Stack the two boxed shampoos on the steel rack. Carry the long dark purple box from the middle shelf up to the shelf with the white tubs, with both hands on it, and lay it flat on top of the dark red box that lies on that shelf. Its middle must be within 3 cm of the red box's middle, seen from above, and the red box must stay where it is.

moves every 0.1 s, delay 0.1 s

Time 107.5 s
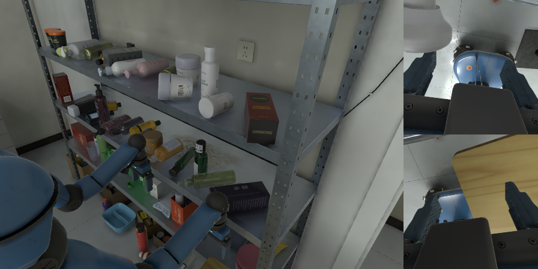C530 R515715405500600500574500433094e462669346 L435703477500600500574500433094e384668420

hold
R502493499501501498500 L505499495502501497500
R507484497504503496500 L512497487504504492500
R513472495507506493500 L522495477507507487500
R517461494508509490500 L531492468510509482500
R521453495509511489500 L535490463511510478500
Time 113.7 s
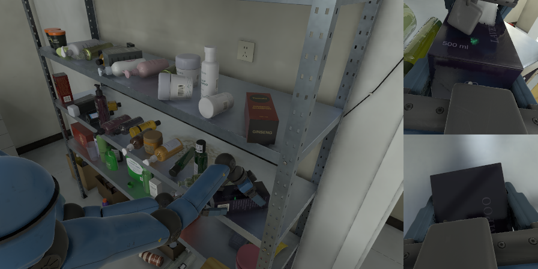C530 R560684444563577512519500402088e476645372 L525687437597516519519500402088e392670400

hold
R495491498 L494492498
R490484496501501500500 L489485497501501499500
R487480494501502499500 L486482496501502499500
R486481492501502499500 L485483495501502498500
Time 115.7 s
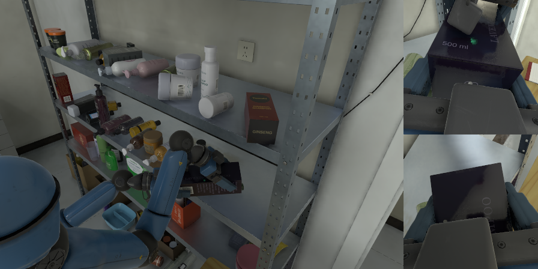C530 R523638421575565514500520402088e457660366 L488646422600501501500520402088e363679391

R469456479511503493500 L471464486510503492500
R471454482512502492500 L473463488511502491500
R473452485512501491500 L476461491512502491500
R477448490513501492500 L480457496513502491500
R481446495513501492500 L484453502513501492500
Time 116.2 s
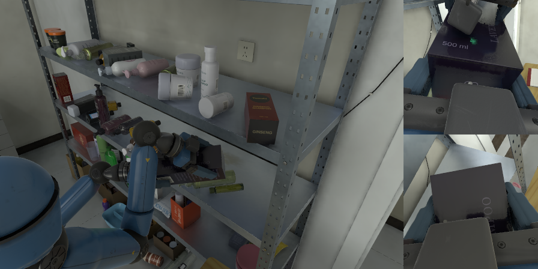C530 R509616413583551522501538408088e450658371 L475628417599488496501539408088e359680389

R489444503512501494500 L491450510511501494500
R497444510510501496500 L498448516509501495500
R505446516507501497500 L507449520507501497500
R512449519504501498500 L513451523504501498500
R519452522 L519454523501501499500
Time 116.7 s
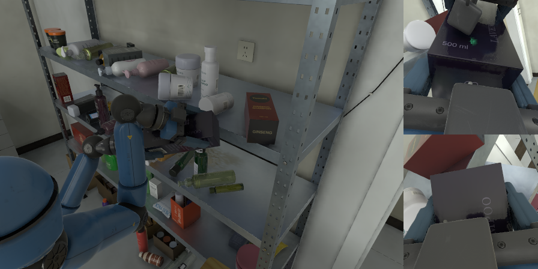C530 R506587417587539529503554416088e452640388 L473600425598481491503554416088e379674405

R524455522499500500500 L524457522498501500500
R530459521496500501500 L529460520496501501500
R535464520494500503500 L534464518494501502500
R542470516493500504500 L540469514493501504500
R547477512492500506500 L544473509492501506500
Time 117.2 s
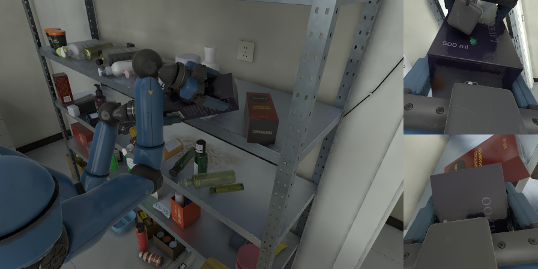C530 R523565429587543525500549413088e466614395 L489578436598483491500549413088e403657421

R551485507491500508500 L547479503490500508500
R552492502490500509500 L549484498489500509500
R552498499488500510500 L548489495488500510500
R549503499486499511500 L546493493486499511500
R544507499485498510500 L540497491485497510500
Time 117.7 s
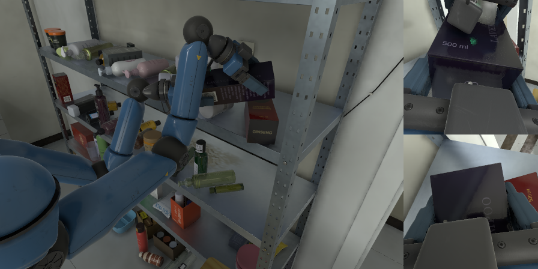C530 R554561432576564512493527404088e485591390 L518569437600500493493527404088e422637422

R537510499485497510500 L533501491485497510500
R528511499487497508500 L525503492487497508500
R520510499489497506500 L518504493489497506500
R513509499491498505500 L511504495491497505500
R507506499493498503500 L506503496493498503500
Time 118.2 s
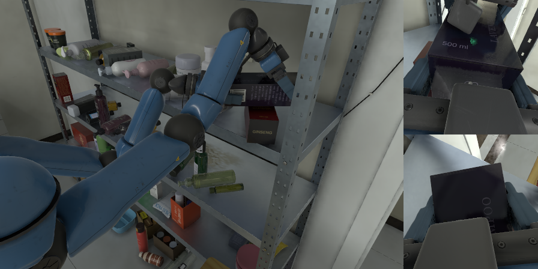C530 R568567432566575501496505400088e491573384 L532570433599514497496505400088e430627417

R503505499 L502505497
R500506499 L500507499
R499505499500500500500 L499506499
R499503499 L499504499
hold
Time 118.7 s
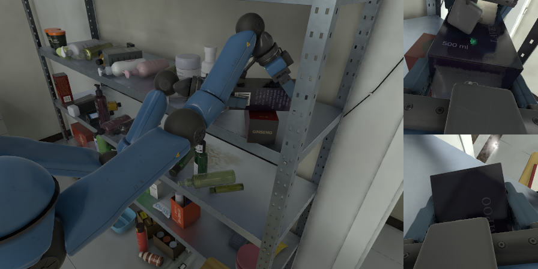C530 R570571432564577498497500400088e491574384 L533573433599515497497500400088e430628417

hold
hold
R499500499500500500510 L498500499500500500510
hold
hold
hold
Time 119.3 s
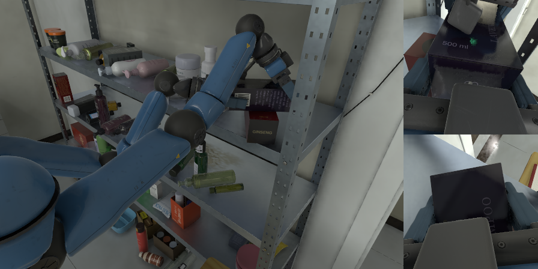C530 R570571431564577498497500400094e491574384 L533573432599515497497500400094e430628417

R501497500500500498500 L498500500
R506491500500500495500 L494499500500500499500
R511483500500500490500 L488498500500500498500
R516474500500500485500 L482497500500500496500
R519469500499500483500 L479496500500500495500
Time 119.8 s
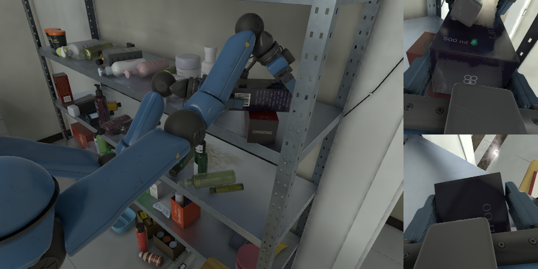C530 R573566431572569498497500400094e491574384 L529573433599513497497500400094e428632417

R519466500499500482500 L478496500500500496500
R518466499500499481500 L478497500500500496500
R516466499500498481500 L479499501500500496500
R510471499500496483500 L479499501500501496500
R501475500501491486500 L478499502499503497500
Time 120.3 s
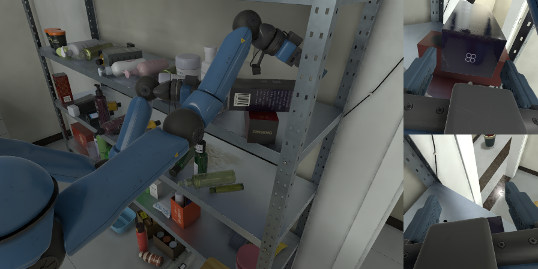C530 R583548431591541499499500400094e491576384 L517572433600505497497500400094e422639419

R491483499501487491500 L480499504499504498500
R481491498500484496500 L483498505500504498500
R475497497499483501500 L486498504
R472499496499483505500 L488498504500501499500
R472500495498483508500 L490498503
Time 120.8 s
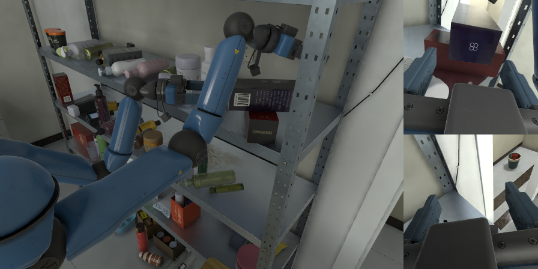C530 R575542430591533524526500403094e493590383 L508571435600501492492500400094e418642423

R473499495496484509500 L491499504
R476498495496486509500 L492499504
R480497496496489508500 L494500503500499500500
R488497497497493506500 L496499502
R495498499
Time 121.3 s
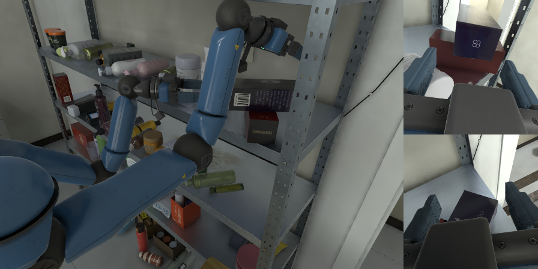C530 R562540428576548544550500413094e496587380 L503571437600500492492500400094e416643424

R499499500500499501500
R500500500
L500500500
hold
hold
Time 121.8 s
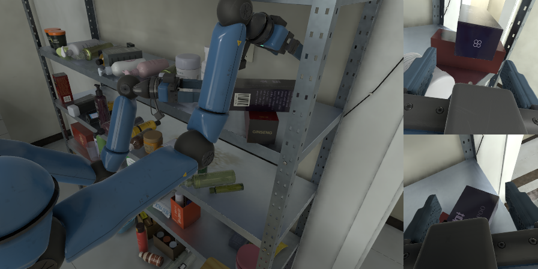C530 R562540428575548545551500414094e497586380 L503571438600500492492500400094e416643425

hold
L499500500
hold
hold
hold
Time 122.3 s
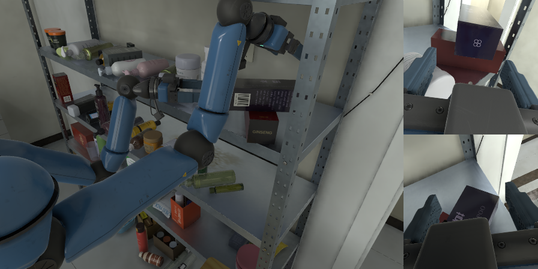C530 R562540428575548545551500414094e497586380 L503571438600500492492500400094e416643425

hold
hold
hold
hold
hold
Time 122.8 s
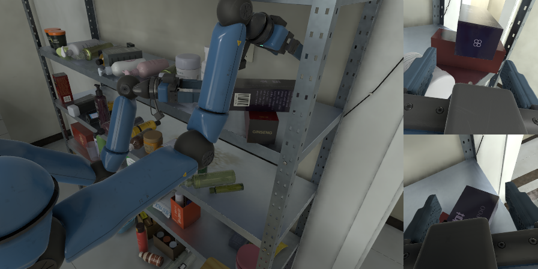C530 R562540428575548545551500414094e497586380 L503571438600500492492500400094e416643425

done
